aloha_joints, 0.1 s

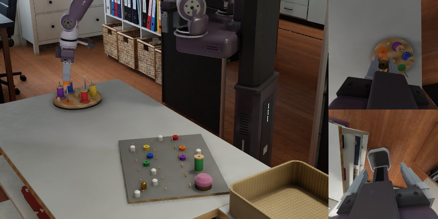R joints -14 7 27 123 0 24 14, 328 -123 217, 0 0 -100, 0 -100 0, 94. L joints 32 43 24 77 -2 28 9, 475 448 129, 11 9 -99, 63 -78 0, 27. Torso joints 800. Base. Camera -808 1871 789, 47 -79 -39, -86 -50 -1
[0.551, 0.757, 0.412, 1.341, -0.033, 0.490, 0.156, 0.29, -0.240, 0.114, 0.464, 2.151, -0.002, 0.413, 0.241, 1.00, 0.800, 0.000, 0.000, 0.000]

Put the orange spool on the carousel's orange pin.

[0.551, 0.764, 0.416, 1.339, -0.033, 0.480, 0.156, 0.00, -0.240, 0.114, 0.465, 2.151, -0.002, 0.413, 0.241, 1.00, 0.800, 0.000, 0.000, 0.000]
